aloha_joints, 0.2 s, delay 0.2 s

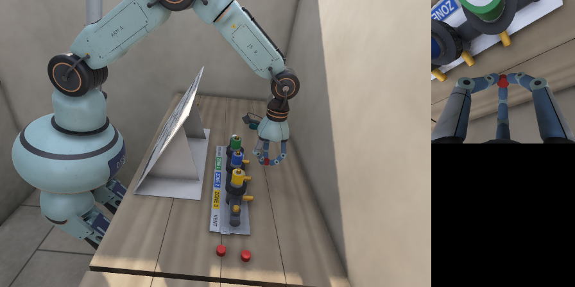R joints 6 36 85 1 49 -38, 544 -55 66, 0 0 -100, 85 53 0, 17, tips 0 -16 145, 14 8 145, -15 8 145. Torso joints 234. Base. Camera 370 -713 521, 1 85 -53, 100 4 8
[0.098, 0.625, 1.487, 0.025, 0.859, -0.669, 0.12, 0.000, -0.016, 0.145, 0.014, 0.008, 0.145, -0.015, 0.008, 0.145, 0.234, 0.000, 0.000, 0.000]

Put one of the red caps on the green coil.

[0.071, 0.409, 1.688, 0.019, 0.879, -0.639, 0.01, 0.000, -0.008, 0.142, 0.002, 0.002, 0.139, -0.004, 0.002, 0.139, 0.234, 0.000, 0.000, 0.000]
